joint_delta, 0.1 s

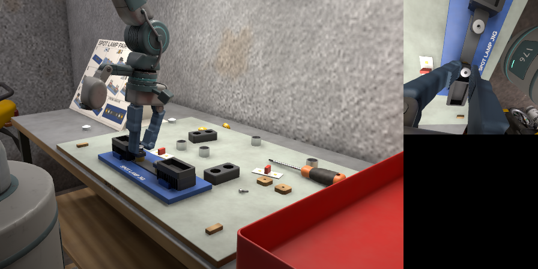R joints -4 21 130 3 38 -85, 391 33 69, -16 2 -99, -99 6 16, 20. Torso joints 133. Base. Camera -63 -675 362, 65 70 -30, 73 -68 0

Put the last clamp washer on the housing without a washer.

R501501500503501496498 B500500500
